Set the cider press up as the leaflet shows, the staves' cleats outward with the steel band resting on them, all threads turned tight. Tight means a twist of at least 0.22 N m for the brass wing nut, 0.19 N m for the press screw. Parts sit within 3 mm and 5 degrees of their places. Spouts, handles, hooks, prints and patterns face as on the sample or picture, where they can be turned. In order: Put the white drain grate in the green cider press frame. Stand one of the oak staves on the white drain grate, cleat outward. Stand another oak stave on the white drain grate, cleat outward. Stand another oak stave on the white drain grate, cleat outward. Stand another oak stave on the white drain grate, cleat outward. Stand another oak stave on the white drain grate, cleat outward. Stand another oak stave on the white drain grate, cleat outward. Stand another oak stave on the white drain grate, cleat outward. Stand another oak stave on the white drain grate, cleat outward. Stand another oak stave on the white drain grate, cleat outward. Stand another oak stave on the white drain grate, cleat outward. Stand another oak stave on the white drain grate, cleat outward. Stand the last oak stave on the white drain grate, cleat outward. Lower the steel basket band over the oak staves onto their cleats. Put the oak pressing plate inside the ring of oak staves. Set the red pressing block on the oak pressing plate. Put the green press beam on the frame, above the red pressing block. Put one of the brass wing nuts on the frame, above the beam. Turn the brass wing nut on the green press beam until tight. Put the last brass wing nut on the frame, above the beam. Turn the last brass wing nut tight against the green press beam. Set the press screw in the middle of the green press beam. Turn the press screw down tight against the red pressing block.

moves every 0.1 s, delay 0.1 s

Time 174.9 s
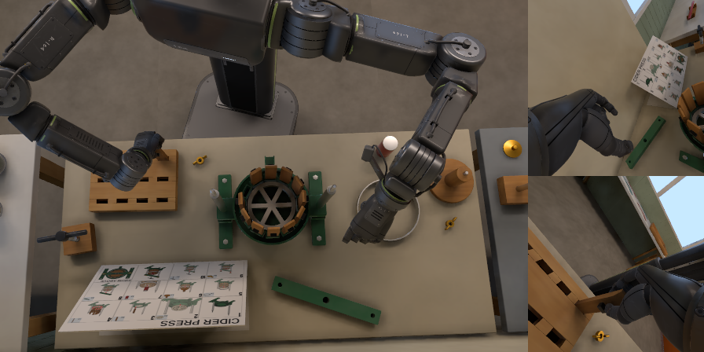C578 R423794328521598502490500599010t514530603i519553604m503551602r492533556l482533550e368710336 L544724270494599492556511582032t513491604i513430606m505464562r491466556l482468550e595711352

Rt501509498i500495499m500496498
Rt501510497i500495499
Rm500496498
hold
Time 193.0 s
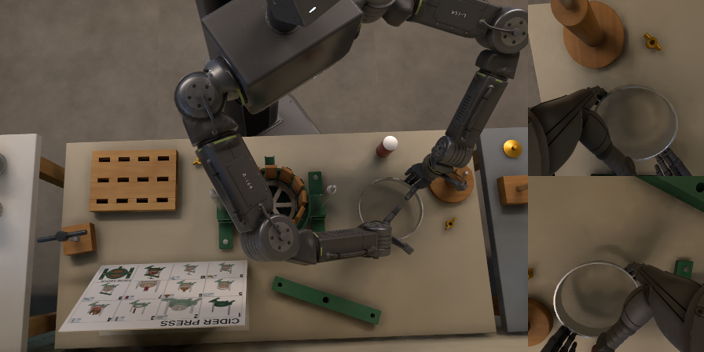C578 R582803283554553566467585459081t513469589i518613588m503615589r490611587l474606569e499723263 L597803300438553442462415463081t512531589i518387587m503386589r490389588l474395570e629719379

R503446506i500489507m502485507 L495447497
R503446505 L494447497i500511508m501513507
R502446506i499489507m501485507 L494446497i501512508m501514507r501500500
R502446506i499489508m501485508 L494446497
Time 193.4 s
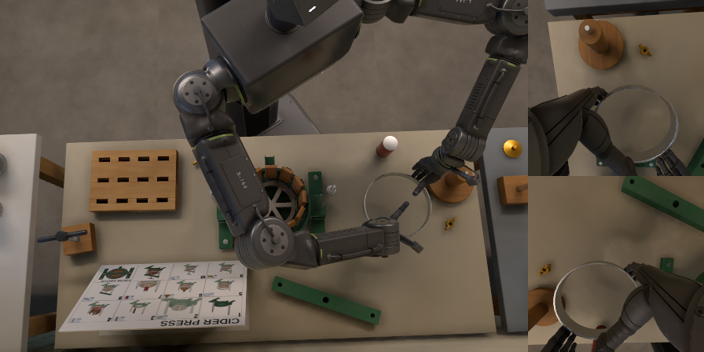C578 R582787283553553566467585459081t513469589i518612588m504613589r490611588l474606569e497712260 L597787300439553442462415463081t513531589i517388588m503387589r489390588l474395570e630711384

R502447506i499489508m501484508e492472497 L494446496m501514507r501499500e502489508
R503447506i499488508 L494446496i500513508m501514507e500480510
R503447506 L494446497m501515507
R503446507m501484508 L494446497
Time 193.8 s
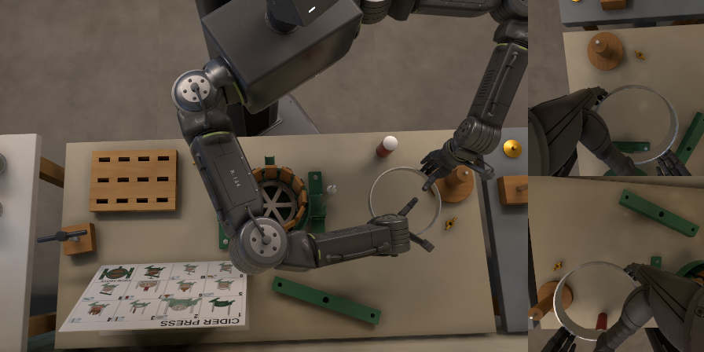C578 R582770283553553566466585459081t513469589i518611589m503612590r490611588l474606569e494702259 L597769300439553442462415463081t513531589i518388589m503387590r490389588l474395570e630705388

R503446507i499488507m502483508 L493447497i500513508m501516507
R503446507 L494447496i500513508
R503446507i500488507 L494447496i500514508
R503446507 L494447496m501516507
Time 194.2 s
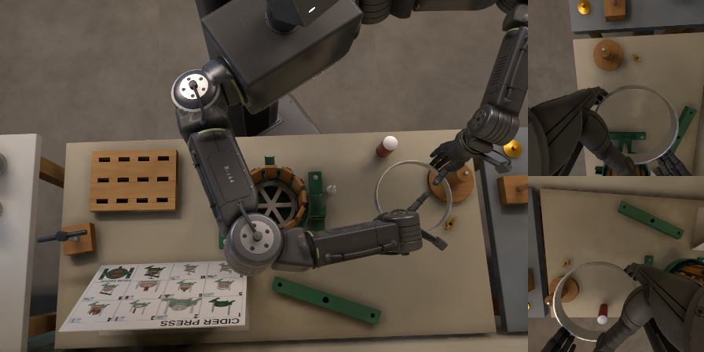C578 R582752283553553566466585459081t513469589i518611589m503612590r490611588l474606569e492694259 L597752300439553442462416463081t513531589i518389589m503388590r490389588l474395570e629699390

R503446507i500488507m502483508e497477504 L493446497e498482502
R503446507i499488507e498477505 L493446497i500514508m501516507e497479501
R504446507e499477506 L493446497e495474500
R503447507m502482508e500474509 L493447496e493470500
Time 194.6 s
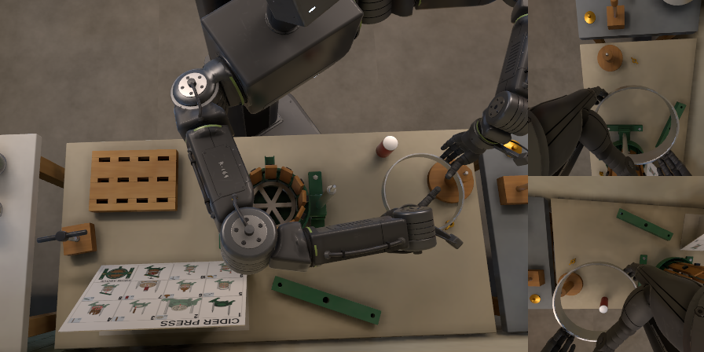C578 R581735283553554566466584459081t513469589i518610590m503612590r490611588l474606569e491686261 L597735300439554442462416463081t513531589i518390589m503389590r490389588l474395570e628692391

R503450507i499488507e500473510 L493450496e492468500
R503455507e501474511 L493455496e491470500
R503466508e501480509 L493466497m502516507e493477501
R504480508 L494479496m502516507
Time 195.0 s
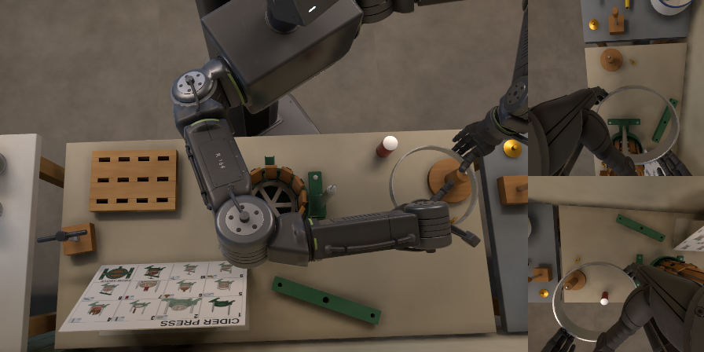C578 R581720283553554566466584459081t513469589i518610590m503612590r490611588l474606569e490677265 L597720300439554442462416463081t513531589i518390589m503389590r490389588l474395570e626683391

Rm502481508 Li500514509m502517508
R504497507 L494497496
hold
Li500515509
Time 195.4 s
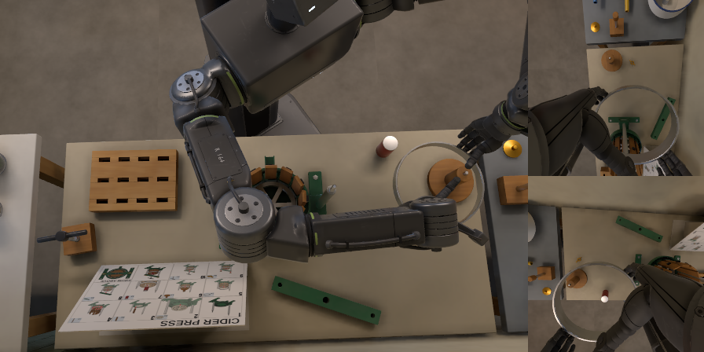C578 R582716283553554566466584458081t513469589i518610589m503612590r490611588l474606569e491675265 L597716300439554442462416462081t513531589i518389589m503388590r490389588l474395570e625681391

hold
Ri499487507 B500502496
Rm502480508 Li500516509m501518508 B499505488
B498509478
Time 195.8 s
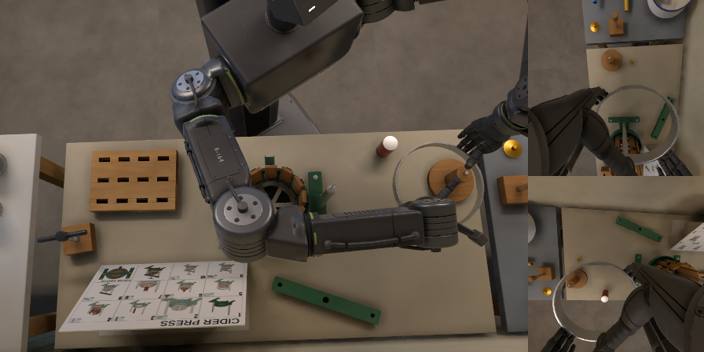C578 R581716282554554565466584459081t513469589i518610589m503611590r490611588l474606569e490675266 L597716299438554443461416463081t513531589i518389589m503388590r490389588l474395570e626681390

B498513469
Ri499488507 Lm501518508l500499499 B498517461
Li499516508 B497520453
B497522446
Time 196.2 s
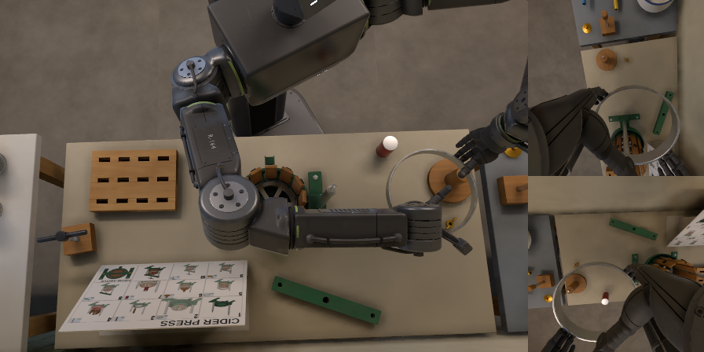C578 R575716278561554558461584463081t513469589i518610590m503611590r490611588l474606569e482675273 L593716294432554451457416468081t513531589i518390590m503389591r490389588l474395570e632681380

Lm501518508 B497525440
Rm502480508 B496528434
Lm502518508 B496530428
Li500515509 B496531424
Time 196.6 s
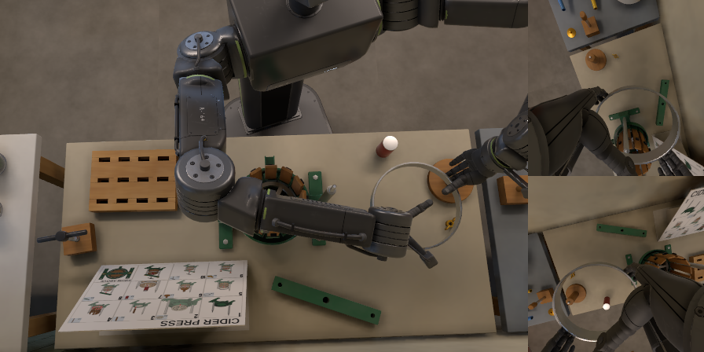C578 R564716273571554545455584471081t513469589i518610590m503611590r490611588l474606569e472675286 L584716284423554465452416477081t513531589i517390589m503389591r490389588l474394569e640681361

B496533422
B496534420
B496534418
Ri499489507m502479508 B496534418
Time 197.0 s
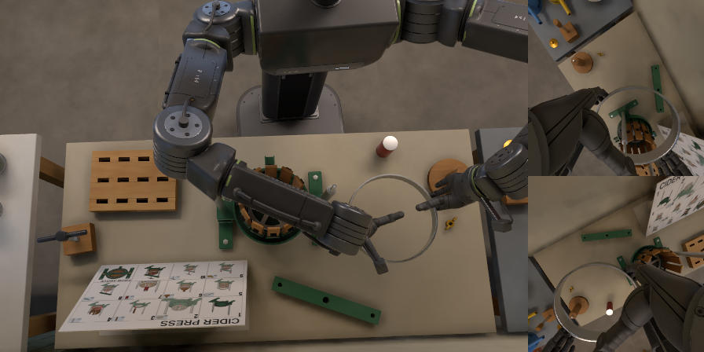C578 R549716270580554527449584483081t513469589i518610590m503611590r490611588l474606569e463675304 L572716276417554485447416489081t513531589i517390590m503389591r490389588l474394569e644681337

B497534419
B497533421
B496532424
Lm502519507 B496530428
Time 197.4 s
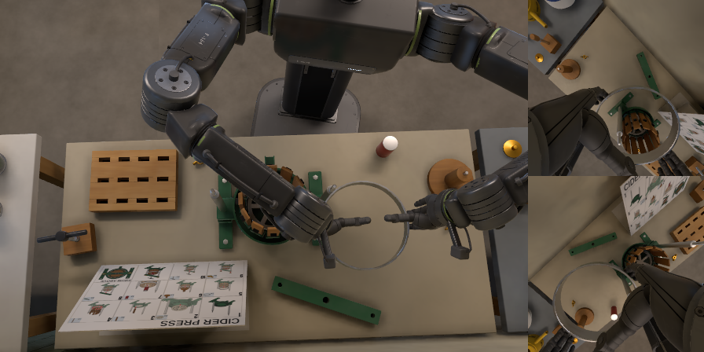C578 R534716270584554507446584496081t513469589i518610590m503611590r490611588l474606569e458675324 L557716270416554505446416502081t513531589i518390590m503389591r490389588l474394569e642681312

B497528433
B497526438
B497523444
Li500515508 B497520452
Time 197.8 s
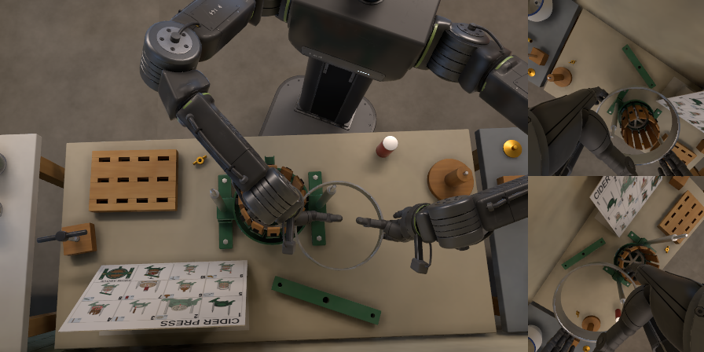C578 R522716272584554491447584506081t513469589i518610590m503611590r490611588l474606569e458675340 L545716268418554521448416512081t513531589i518390590m503390591r490389588l474394569e636681294

Lm503518507 B497517460
Rm502478508 B498513468
Ri499488508 Li500514508 B498509476
B499506485
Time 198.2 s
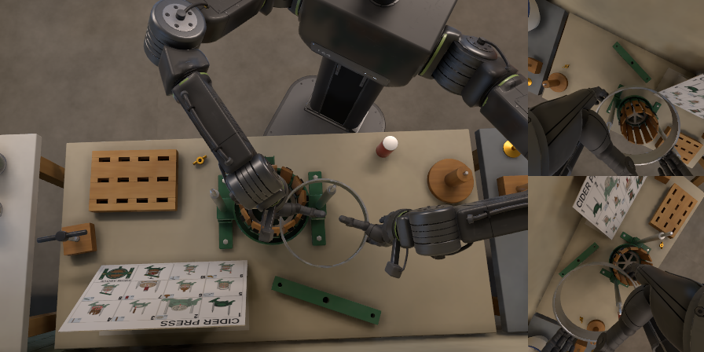C578 R516716275582554482447584511081t513469589i518610590m503611590r490611588l474606569e460675348 L539716269421554529449416517081t513531589i518390590m504390591r490389588l474394569e632681285

hold
Ri499488507
hold
Rm503478509
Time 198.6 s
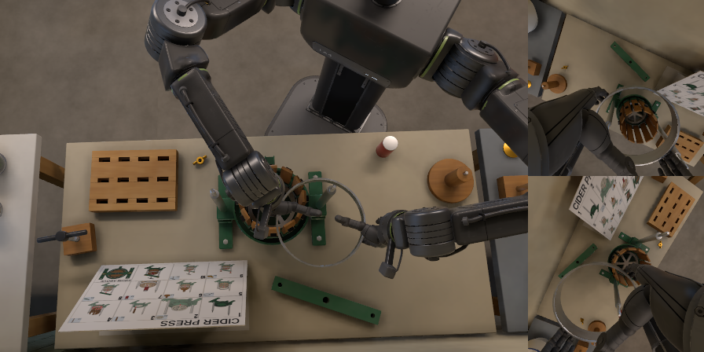C578 R515716275582554481448584512081t513469589i518610590m503611590r490611588l474606569e460675349 L538716269421554530449416518081t513531589i518390590m504390591r490389588l474394569e632681284

Lm502517507
hold
Li499513508m501517507
hold
hold
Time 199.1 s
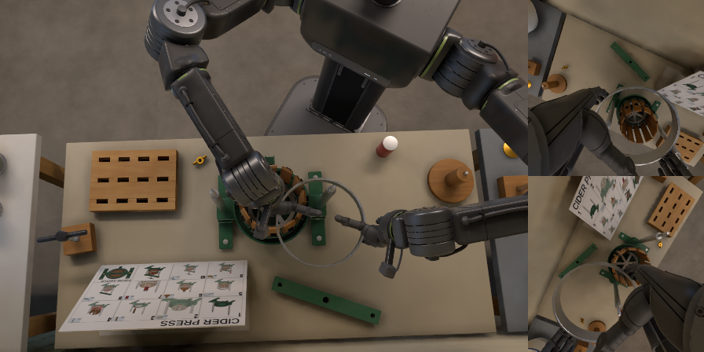C578 R515716275582554481448584512081t513469589i518610590m503611591r490611588l474606569e460675349 L538716269421554530449416518081t513531589i518390590m504389591r490389588l474394569e632681284

R501498509498502495500i499489506 L485498512501503505500i499514508e494495499
R493496519498504495500 L476496520501505505500m502518508e486487499
R483495530498506495500 L465495529501507505500e476484497
R476496538498507495500 L457496536501508505500e470484496
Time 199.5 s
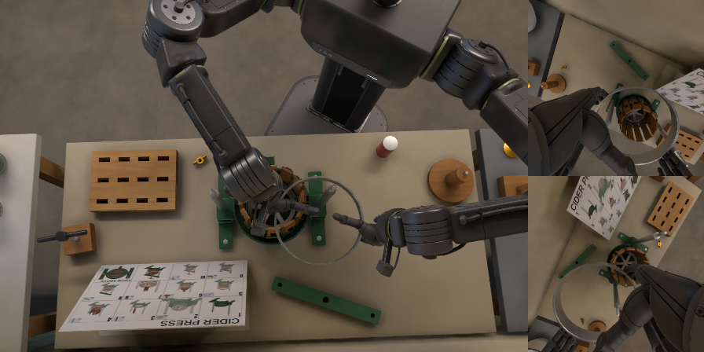C578 R513715278582554479448584514081t513469589i518610590m504611590r490611588l474606569e455674355 L535715271422554532450416519081t513531589i518389589m503389590r490389588l474394569e628677283

R473500541499508496500 L454500539501509505500
R473507540499509496500m502478509 L453506538502510505500i499515509m502519508
R477518534499509496500 L457518532502510505500
R482529527498509495500i498489507 L463529525502510505500
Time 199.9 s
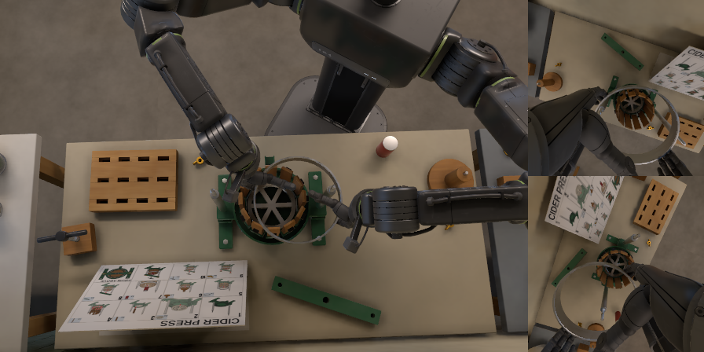C578 R501716291579554471450584519081t513469589i518610590m504611590r490611588l474606569e446675369 L523716281425554539452416524081t513531589i518389589m503388590r490389588l474394569e617674281

R487538519498509495500m502477509 L468539518502511505500
R492545513498510496500e485517519 L472544512502512505500i499516509m502520508e472518487
R497549508498511496500e489515511 L477549507502512505500e476525486
R503551505498511496500 L482551503502512505500e480530486
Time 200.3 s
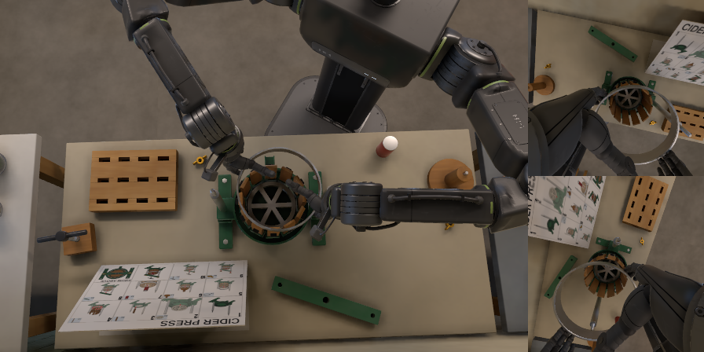C578 R494728297576553462452584524081t513469589i517611589m503612590r490611588l474606569e440679376 L514728285431554548455416530081t513531589i517389589m503388590r490389588l474394569e608678278

R506552502497509496500 L488553503i500516509
R508551499i499488507m502476509 L492552504503505504500i500517509m503521508
R508545498 L494546506
R508536498 L494537507
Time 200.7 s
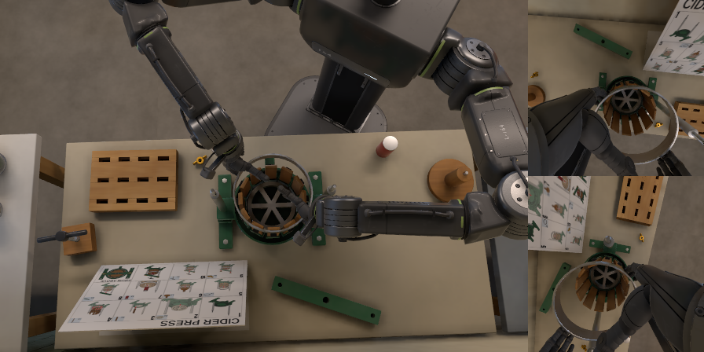C578 R493744298572553456455585528081t513469589i517611589m503612590r490611588l474606569e439684375 L512744284435553554458415533081t513531589i518390589m503389590r490389588l474394569e604686274

R508523498i499488507 L494524508
R508512497
Rm503476509
hold
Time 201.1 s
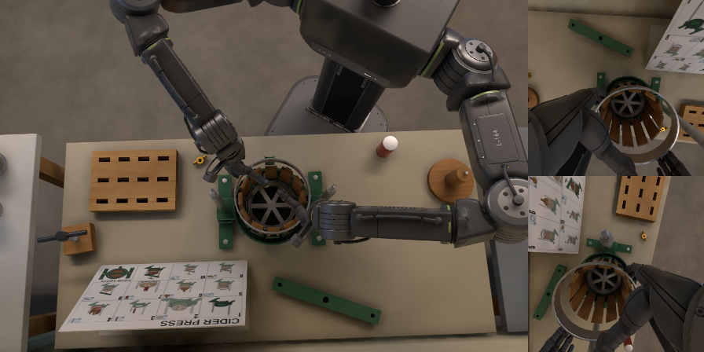C578 R493752298572554455455584529081t513469589i517610589m503611590r490611588l474606569e438687374 L512751285435554554458416533081t513531589i518390590m504389590r490389588l474394569e603689273

Rm503475508
Lm501521508
R508503497i500488507 L495503507i498516509
R509507498i500488507 L496508508
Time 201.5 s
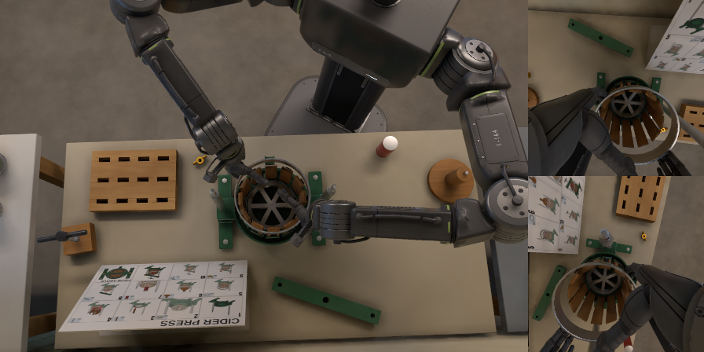C578 R493752298572554455455584529081t513469589i517610590m503611590r490611588l474606569e438687374 L512752285435554554458416534081t513531589i518390590m504389590r490389588l474394569e603689273

R509513498 L496513508
R508516498 L497517507
R506519498 L497519506
R505519499 L497520505
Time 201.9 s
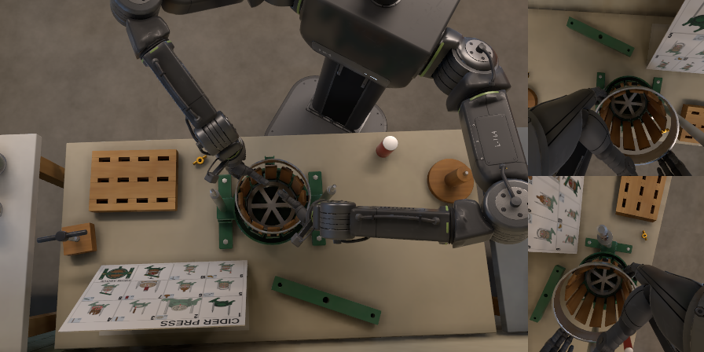C578 R493756299572554456455584529081t513469589i518609590m503610591r490611588l474606569e438689373 L513756285435554554458416534081t513531589i517390590m503390591r490389588l474394569e603691273

R504519499m503477508e499510496 L497520504i500515508m503520508e498511498
R504519499i499490506 L498519504
R505515499 L498516505i500513507m503518507
Ri498492505m502479508
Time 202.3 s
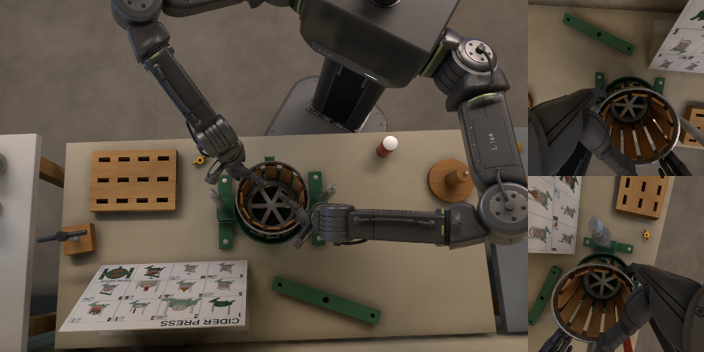C578 R493762299572553455455585528081t513469589i518608591m504608592r490611588l474606569e438691372 L513762284435553555459415533081t513531589i518393591m504392592r490389588l474394569e603694272

R506504498m502480507 Li499511506m502516506
Ri498493504m502481508 Li499510506m502515506
Ri498494503m502482507 L496501505i499509505
Ri498495503 Lm502514506
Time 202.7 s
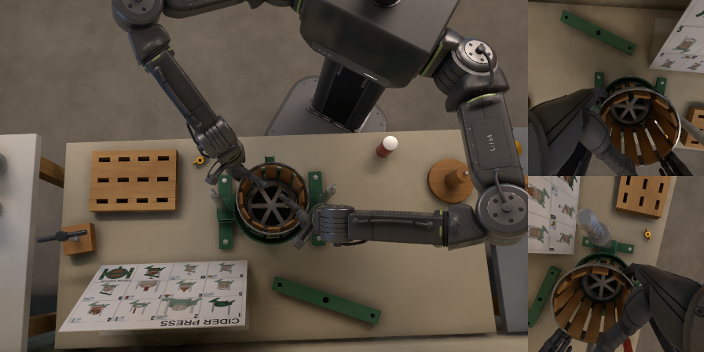C578 R493764300572553455455585528081t513469589i518607592m504608592r490611588l474606569e438692372 L513763284435553555459415533081t513531589i518393592m504392592r490389588l474394569e603694272

Rm502483507 Li498508505
Ri499496503 Lm502513505
R505502498m502484507 L496502505i498507504
R505505498i499496502m502484506 L496504505m502513505
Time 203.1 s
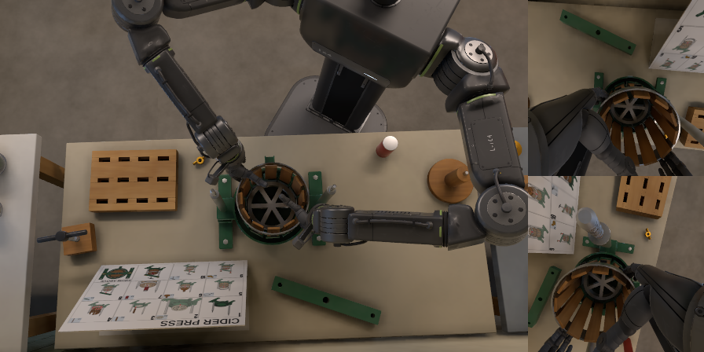C578 R493764299572552455456585528081t513469589i518608591m504609592r490611588l474606569e438692372 L513764284435552555459415533081t513531589i518392591m504391592r490389588l474394569e603694272

R504506497 L496506505m501512505
R505506497i498496502m502484506 L496507505i499507504
R505504498i498497502 Li499506504
Rm502485506 Lm502512505
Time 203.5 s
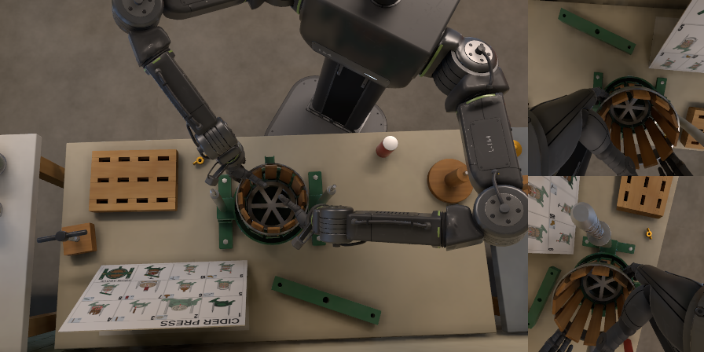C578 R493766299572552455456585528081t513469589i517608591m504609592r490611588l474606569e437693372 L513766284435552555459415533081t513531589i518391591m503391592r490389588l474394569e602695272

Li499506504m502511505
Ri499498502m502486506
hold
Ri500498501m502487505 Li499506503
Ri500498501 Lm502510504
R502501500 L499501502i499505503
R497501503i500499501m501488506 L504501499
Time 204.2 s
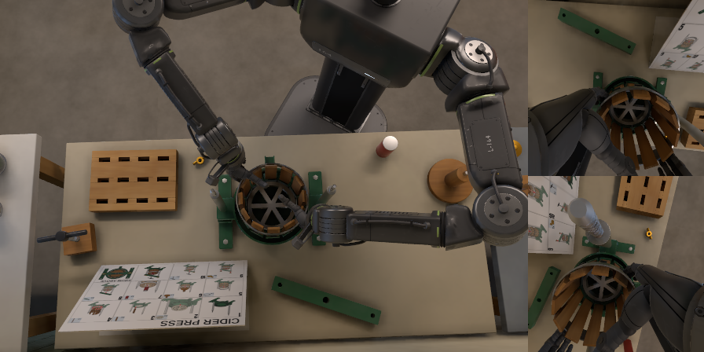C578 R493766299572552455456585528081t513469589i517609590m504609591r490611588l474606569e437693372 L513766284435552555460415533081t513531589i518391590m503391591r490389588l474394569e602695272

R494501506 L508501496m502509504
R492500507m500491505 L510501495i499503502
R493499507i501502499m500494503 L510499496m501504502
R495498506m500499500 L507498497i500497498m500501501
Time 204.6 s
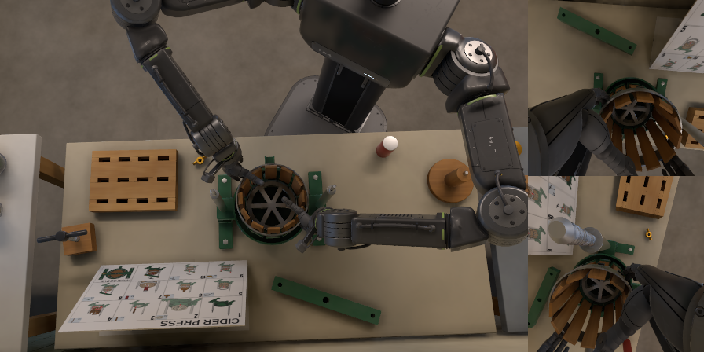C578 R490766301573550454457586527081t513469589i517608591m505600597r490611588l474606569e436694375 L515766283434550556461414532081t513531589i517395593m505398595r490389588l474394569e606697272

R497492504m499506497 L505492498i501495497m499494498
R498483502i500501499m499510495 L502483499m498492496
R499472501m499509495 L502472500m498493496
R501463502m499506497e501483509 L501463501e506482504
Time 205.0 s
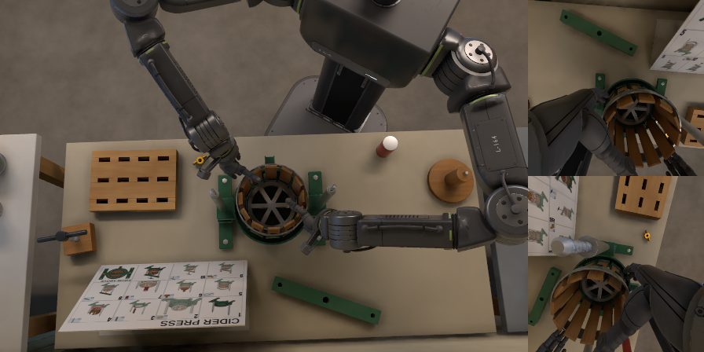C578 R489761302573550454458587526081t513469589i518610590m504608592r490611588l474606569e435693378 L516761282434550556461413532081t513531589i518390590m504391592r490389588l474394569e608695272

R501465501e502483507 L501466501m500498499e505482504
R501477501 L500477501
hold
hold
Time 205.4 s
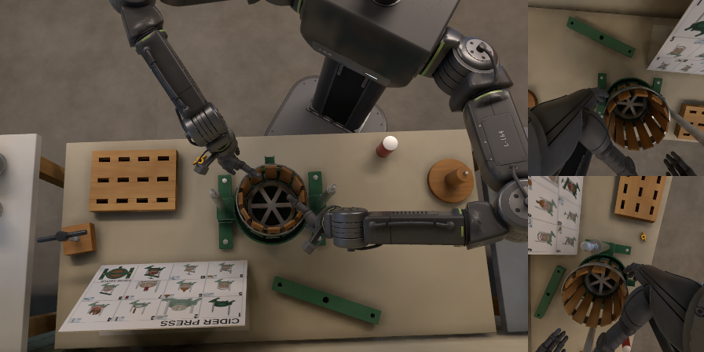C578 R489752302573550454457587526081t513469589i518610590m503611591r490611588l474606569e436688380 L517752282433550556461413532081t513531589i518390590m503390591r490389588l474394569e609691273

hold
L501500501
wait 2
R501501501
hold
R502501501 L501500501
hold
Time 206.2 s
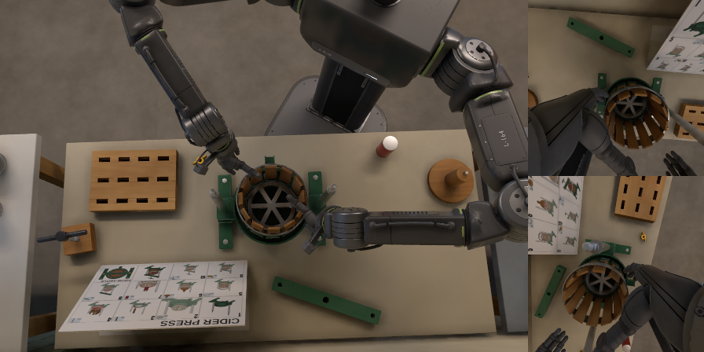C578 R489752302574550454458587526081t513469589i518610590m503611591r490611588l474606569e436688380 L517752282434550556461413532081t513531589i518390590m503390591r490389588l474394569e609690273

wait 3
Lt500500501i500501501
Lt500496505i501505505m500503503r499508504l500501502
Lt502490509i502511509m501509508r499539509l501518515
Lt501484512i502519513m502516512r501569490l505549517
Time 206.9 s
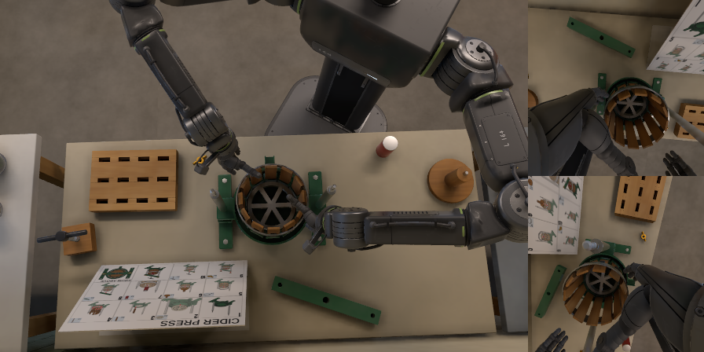C578 R490752302574550454458587526081t513469589i518610590m503611591r490611588l474606569e436688380 L517752282434550556461413532081t513529591i518393593m503391592r489393590l474395570e609690273

Lt500484510i502513509m502517511r502566470l508568493
Lt499488506i501511505m501513507r500540463l506554468
Li500505502r500512476l504526466
Lr501502489l501505482
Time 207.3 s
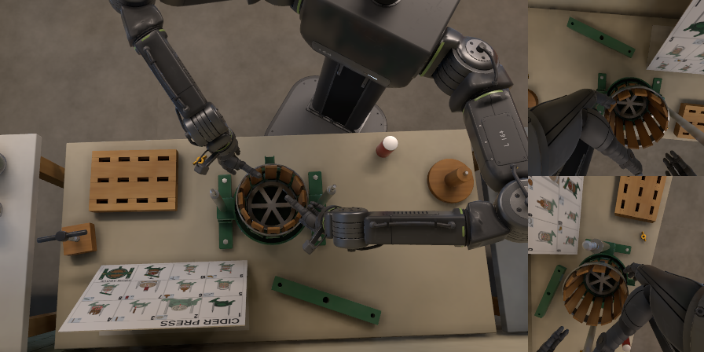C578 R490752302574550454458587526081t513469589i518610590m503611591r490611588l474606569e436688380 L517752282434550556461413532081t513512603i520411604m505409604r491466564l482466563e609690273

hold
R496498503501496502500 L504501497499503500500t500490501i500505500m500507500r500500496l500500496
R488495507503490505500 L510501490498509498500i500511500m500512500
R476490514505481510500 L519502479495518496500m500512500
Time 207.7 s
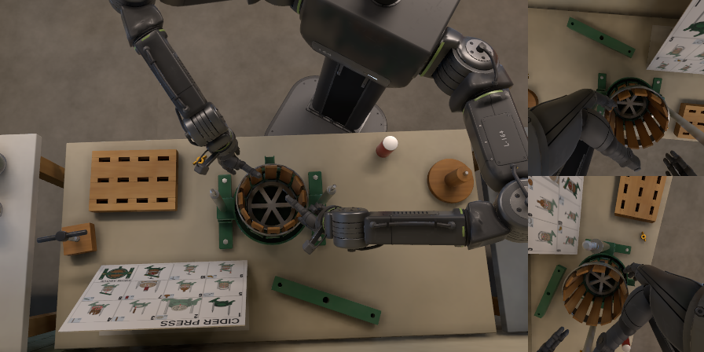C578 R489752302574551456456586526081t513469589i518610590m503611591r490611588l474606569e436688380 L517752282435550557462413533079t513506604i520416606m505414605r491466557l482467551e610691273

R465484521507472516500 L529503468493529495500t500494500m500506500
R456480526507464521500 L539505460490538494500i500500499m500503500e503502500
R451477530506458524500e505477514 L548506457488544494500e503494502
R449476532503455526500e508469519 L555508458486548494500e506486504
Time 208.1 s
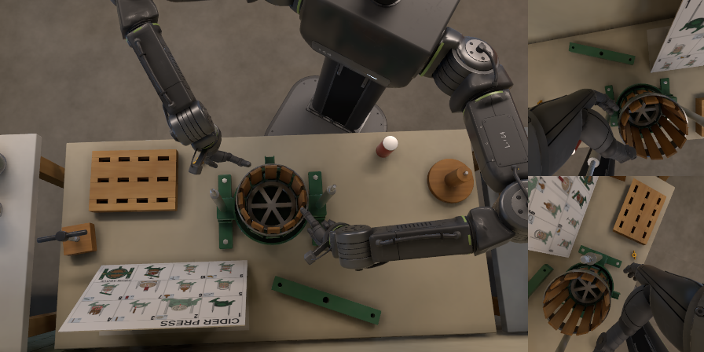C578 R477747309573566483435575514081t513469589i518610590m503611591r490611588l474606569e436685384 L527753272458558570471419550063t513498604i520424605m505423605r491466555l482467550e611692273

R450476533500454527500e507470526 L560509463485550496500e514488506
R451476534497454528500e503481536 L564510470484550498500e526494507
R452477534494454527500e499496546 L567512477484551500500e538501508
R452477534490454526500e495511557 L569514486484551502500e550506514
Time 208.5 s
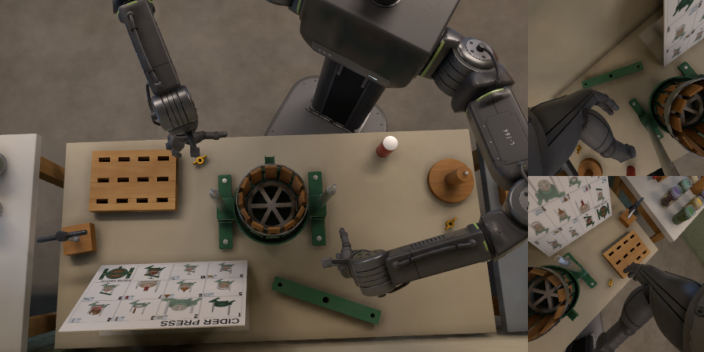C578 R460740320551585514419553475081t513469589i518610590m503611591r490611588l474606569e437678395 L548756260500571570502430571062t513498604i520423605m505423605r491466555l482467550e619689276

R452478535487454525500e494528568 L570515495485551504500
R451478537483454523500 L571516503485550506500
R450478539481455520500 L571517511486550508500
R450479539479456517500 L571518518488550510500
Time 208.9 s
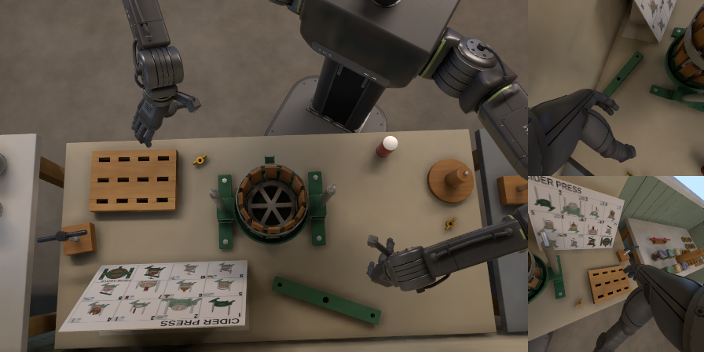C578 R443733331518597516434524429081t513469589i518610590m503611591r490611588l474606569e435691419 L572761258530582548546443568062t513498604i520423605m505423605r491466555l482467550e640695284

R451481538479458515500 L569518524490551511500
R456484533481464512500 L568518529492551512500
R465488527484472508500 L566518533493550513500e561546578
R476492519489481505500e511523518 L564518539495550514500e549536582
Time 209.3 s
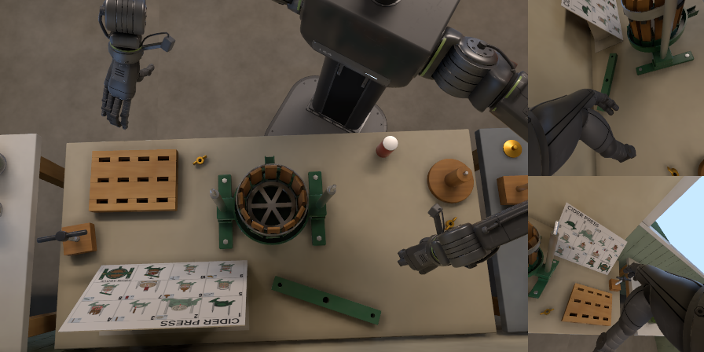C578 R427726342500600497471497404081t513469589i518610590m503611591r490611588l474606569e439711436 L595767265538591518583458537062t513498604i520423605m505423605r491466555l482467550e663710305

L563517544498550514500e538518580
L560515549500550515500e528500574
R498500501 L556514553502550515500e520483564
L551513557505550514500e514471551
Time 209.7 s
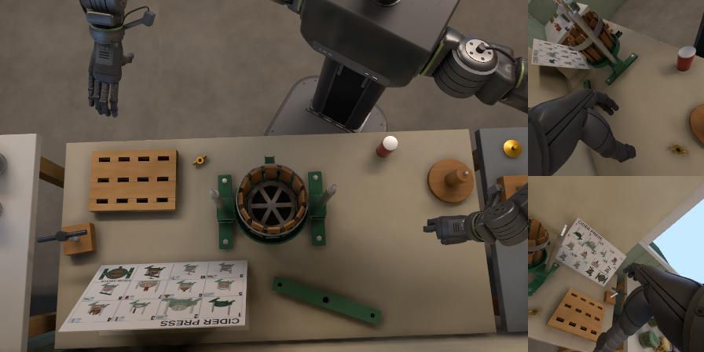C578 R422725345498599489483489402081t513469589i518610590m503611591r490611588l474606569e441714438 L614773279526597496596474486062t513498604i520423605m505423605r491466555l482467550e674713331

L546513559507550513500e506462535
L543516560509550512500e502457520
L540520559511549511500e497456502
L536526553510541509500e494458490
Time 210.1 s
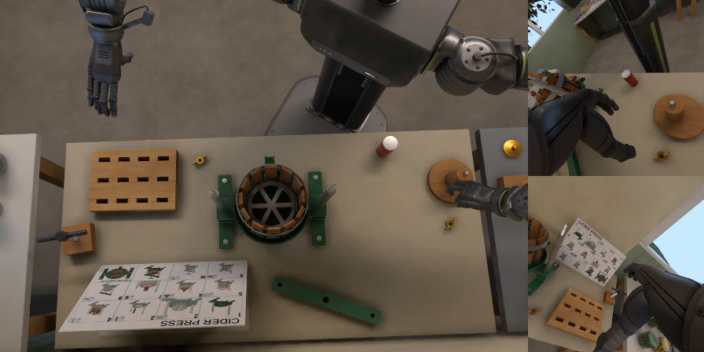C578 R422725345498599490483489402081t513469589i518610590m503611591r490611588l474606569e441714438 L628777298508599493575490435062t513498604i520423605m505423605r491466555l482467550e675701341

L530533546508526506500e493466484
L522538534e494481481
L514539521
L507532511
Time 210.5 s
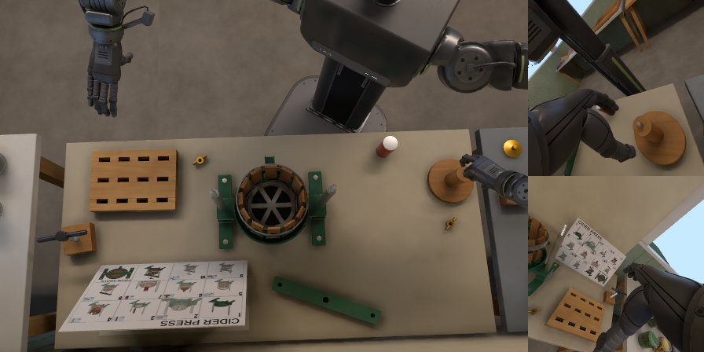C578 R422725345498599490483489402081t513469589i518610590m503611591r490611588l474606569e441714438 L637788312499600499554500416062t513498604i520423605m505423605r491466555l482467550e673693335

L503520504
L501510502
hold
hold
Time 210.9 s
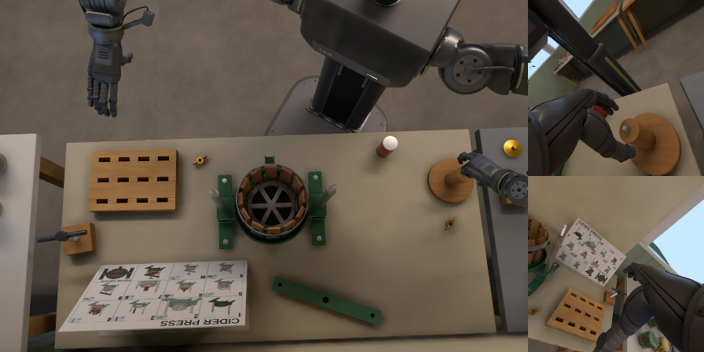C578 R422725345498599490483489402081t513469589i518610590m503611591r490611588l474606569e441714438 L638794314500600500553500415062t513498604i520423605m505423605r491466555l482467550e673695332

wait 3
L499501499
R500501500
L499502499
hold
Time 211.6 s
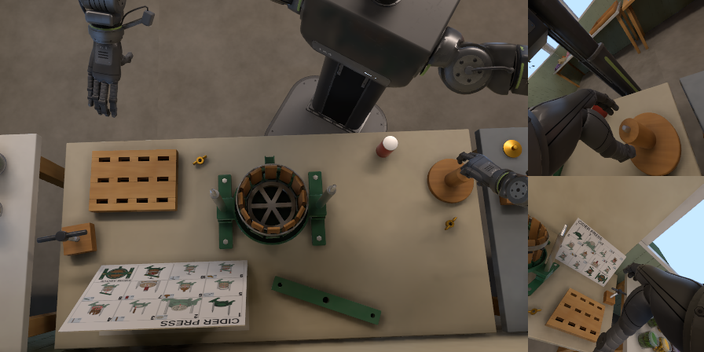C578 R422725345498599490483489402081t513469589i518610590m503611591r490611588l474606569e441714438 L638794314500600500553500415062t513498604i520423605m505423605r491466555l482467550e673695332

hold
L500501500
hold
L500502500
L501509501
L501517501
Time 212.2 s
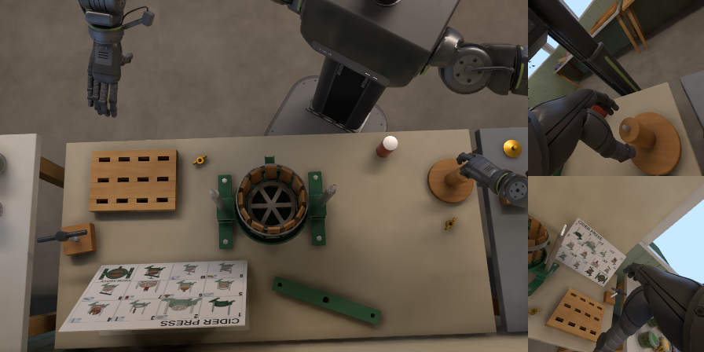C578 R422725345498599490483489402081t513469589i518610590m503611591r490611588l474606569e441714438 L637795313500600500553500416062t513498604i520423605m505423605r491466555l482467550e673695331

L501524501
L501527500
L501526500
L501524500
